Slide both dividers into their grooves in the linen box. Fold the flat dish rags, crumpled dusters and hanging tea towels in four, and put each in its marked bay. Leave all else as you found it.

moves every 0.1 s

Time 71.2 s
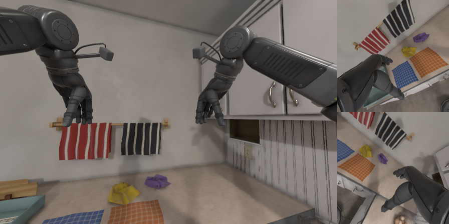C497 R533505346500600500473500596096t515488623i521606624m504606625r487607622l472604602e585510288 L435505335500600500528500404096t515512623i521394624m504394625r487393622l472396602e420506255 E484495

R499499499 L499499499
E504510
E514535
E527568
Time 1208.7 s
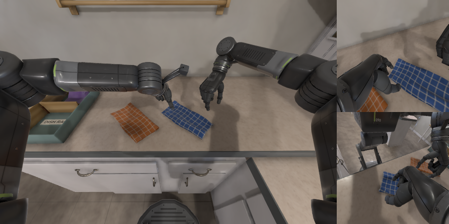C544 R551584346522596480416508446035t515513624i515581625m507544574r490540566l478539560e592537303 L504586351536593507520500402035t515488625i515419625m506456574r490460566l478461559e414534304 E500542

R500500514497518499500t500498500 L503500492500491498500t500501500i500499500
R499501514496518500500i500501500 L503500491500491498500
R498501514496518500500i500502500e491505506 L503501490501491498500t500502500i500498500
R495502516496518501500e489504505 L504502489501491498500
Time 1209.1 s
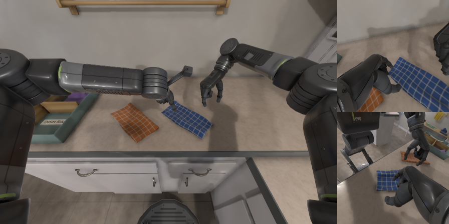C544 R551585351517594471407506465037t515511624i515582625m507544574r490540566l478539560e590540305 L505586349537592512530500405036t515488625i515418625m506456574r490460566l478461559e417533305 E500542

R492502517497518501500t500498500 L504502488500491498500t501502500
R490503518497518501500 L504502487500491499500i500499500
R489504518497518501500i500501500 L505504485501491499500t500502500i500499500
R487504518496518502500 L506504485501490499500
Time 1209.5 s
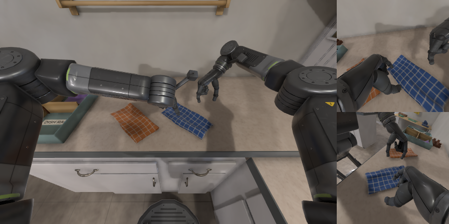C544 R547586358508593464401503488040t515509624i515584625m507544574r490540566l478539560e585542308 L507588345537591517542500409039t515490625i515416625m506456574r490460566l478461559e422533307 E500542

R487506517496518502500t500499500i500502500e489518506 L506504486501490498500t500502500i500498500
R486506515497518502500e494518505 L506504487501490498500e518497503
R487507513497518501500t500498500i500502500e499516503 L506505487501490499500i500498500
R487505511498518501500 L506504489501490499500t500501500
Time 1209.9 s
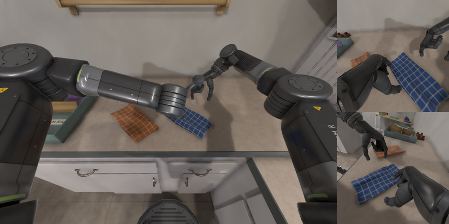C544 R541589365495591458401501515042t515508624i515586625m507544574r490540566l478539560e582548309 L510590339536590524555500417042t515492625i515414625m506456574r490460566l478461559e429532308 E500542

R489507508498518502500t500498500 L505506490501491499500t500501500i500499500
R490507505498519502500 L505506493500491500500
R491507502498519502500 L506507496500490500500
R493509499498518501500 L506509499500490500500
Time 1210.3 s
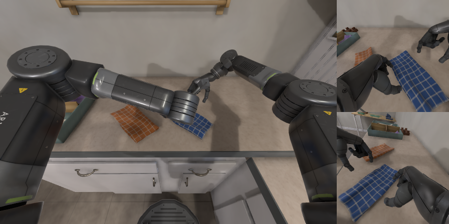C544 R537592367482589458408500539044t515507624i515586625m507544574r490540566l478539560e589550307 L512592338533590529566500424043t515493625i515414625m506456574r490460566l478461559e436533310 E500542

R494511496498518501500 L506511502500490499500
R495512493498518501500 L505511504499490499500
R495511491499516501500 L504511506499491500500
R496509491499513500500 L503510505500493500500
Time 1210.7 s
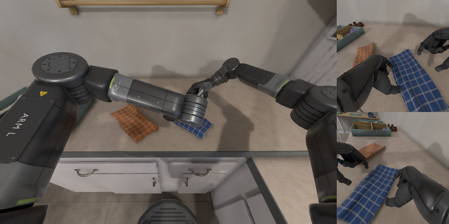C544 R534597365472588461419500559044t515507624i515586625m507544574r490540566l478539560e599552302 L514597340530590532574499433043t515493625i515414625m506456574r490460566l478461559e443536311 E500542

R497507493500510500500 L502507504500495500500
L500504502
R498501498
hold
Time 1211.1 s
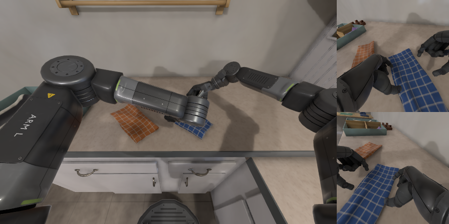C544 R534599364470588463423500564044t515507624i515586625m507544574r490540566l478539560e603552299 L515599341529590533577499436043t515493625i515414625m506456574r490460566l478461559e445538312 E500542

R499499498500500500500
hold
hold
R498501498 L500500500
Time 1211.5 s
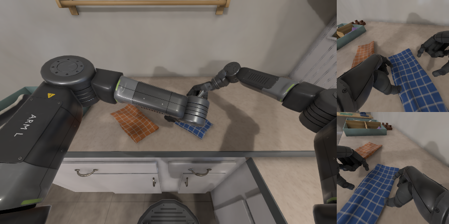C544 R534599364469588463423500564044t515507624i515586625m507544574r490540566l478539560e603552299 L515599341529590533577499436043t515493625i515414625m506456574r490460566l478461559e445538312 E500542

R497503497 L501503501
R496508496 L502508503
R496510495 L503510503
R495512494499501500500 L503511504
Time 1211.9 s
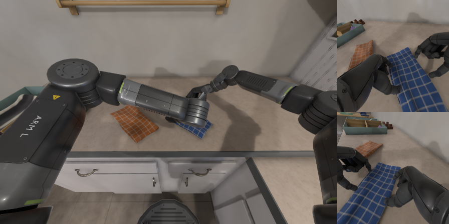C544 R533602363469588463423500564044t515507624i515586625m507544574r490540566l478539560e604553299 L516602342529590533577499436043t515493625i515414625m506456574r490460566l478461559e446540312 E500542

R495511494 L503511504e505505501
R496509494 L503509503
R497506496 L502506501501500500500
R498503497 L500503500
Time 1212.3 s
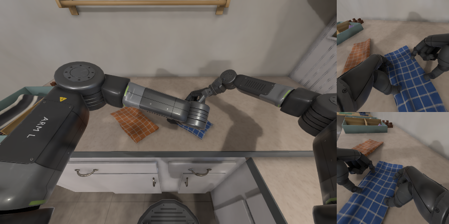C544 R532606361469587462424501565044t515507624i515586625m507544574r490540566l478539560e604555299 L517606344529590533577499436043t515493625i515414625m506456574r490460566l478461559e448542313 E500542

hold
hold
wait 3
R498498499
hold
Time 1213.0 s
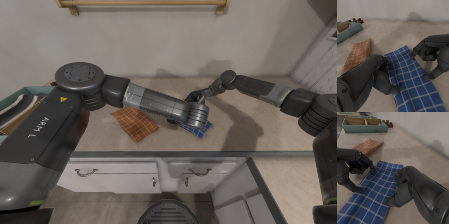C544 R532606361469587462424501565044t515507624i515586625m507544574r490540566l478539560e604555298 L517606344529590533577499436043t515493625i515414625m506456574r490460566l478461559e448542313 E500542

hold
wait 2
R498500498 L500500500
R498502498 L500501500
R498503498 L500503500
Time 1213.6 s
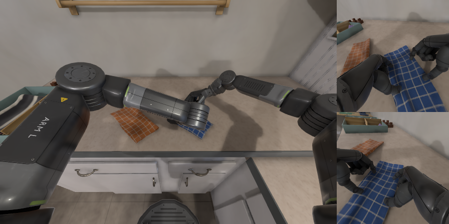C544 R531607361469587462424501565044t515507624i515586625m507544574r490540566l478539560e604555299 L517606344529590533577499436043t515493625i515414625m506456574r490460566l478461559e448542313 E500542

R498502498 L500503500
R497502497 L500503500
R498502497 L500502500
R498503497 L500502500
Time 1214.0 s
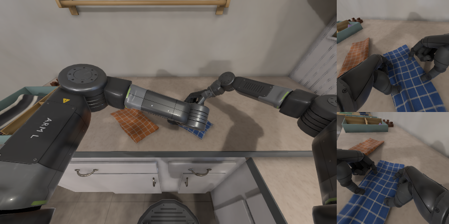C544 R531608360469587462424501565044t515507624i515586625m507544574r490540566l478539560e605556298 L518608344529590533577499436043t515493625i515414625m506456574r490460566l478461559e449543313 E500542

R498502498 L500502500
R497503497 L500502500
R497503497 L500502500
R498503497 L500502500
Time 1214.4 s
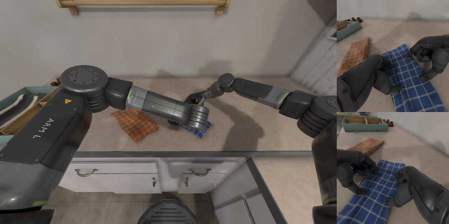C544 R530609360469587463424501565044t515507624i515586625m507544574r490540566l478539560e605557298 L518609345529590533577499436043t515493625i515413625m506456574r490460566l478461559e449544313 E500542

R498503497 L500503500
hold
Lt499501500
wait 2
Ri500501500 Lt499500499
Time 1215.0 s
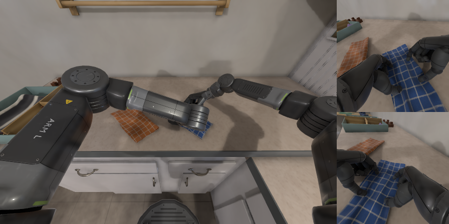C544 R530609360469587463424500565044t515506624i515587625m507544574r490540566l478539560e605557299 L518609346529590534577500436044t515493625i515413625m506456574r490460566l478461559e450545314 E500542

R499503498
R499504498500500500500t500505500i500496500 Lt499501500
Rt500513500i500488500m500500498r500500498l501501498 Lt500492500i501510500m500500499r500500499l501500499
R499503498t501521499i501480499m500500497r500500497 Lt500483500i501518499m500500497r500500497l501500497
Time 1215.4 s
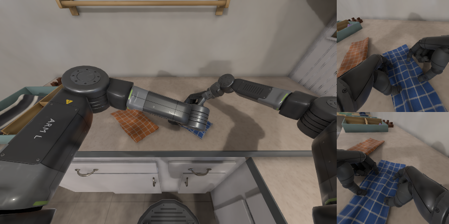C544 R530609360468587463424500565037t516511624i516581625m507544573r490540565l479539559e605557299 L518609346529590534577500436040t516491624i515416625m506456574r490460565l479461559e450545314 E500542

Rt500522498i501480498m500500497l501500497 Lt501477498i502524497
Rt500518497i501483497m500500497r500500497l501500497 Lt500478497i501522496m500500497r500500497
Rt499509498i500492498m500500497r500500497 L499502500t499486498i500512498m500500497r500500497l501500498
R499502499t499503500i500497500r500500498 Lt499495499i500503500r500500498l500500498
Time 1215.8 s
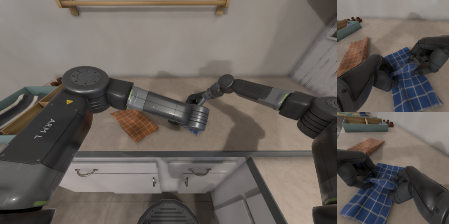C544 R530610360468587463424500565008t517531622i517563623m507544569r490540561l479539556e605557298 L518610346529590533577499436006t517469622i517440622m506456570r490460562l479461556e450545313 E500542

Rt498494502i499506502m500500501r500500501l500500501 Lt498506501i499492502m500500501r500500501l500500501
Rt498487502i499513502m500499504r500501504 Lt498514502i499485503m500501503r500499504l500500503
Rt498484502i498516502 Lt498516502i499483502m500501504l500500503
Rt498484501i499515501m499500504r500500502l500500502 Lt498515502i499484502m500500502r500499503
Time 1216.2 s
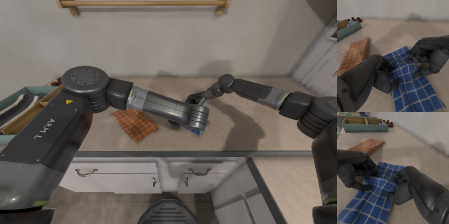C544 R530609360468587463424500565023t517521624i516573625m507543572r490541565l479539557e605557299 L518609346529590534577499436023t516480624i516427625m506457572r490459565l479461558e450545314 E500542

Rt497487501i498512501r500500502 Lt498511501i498487501m500499502r500500502l500500502
Rt497490500i498509500l500500502 Lt498508500i499490500
Ri498507500l500500502 Lt498506500i499493500
Ri499505500 Li499495500
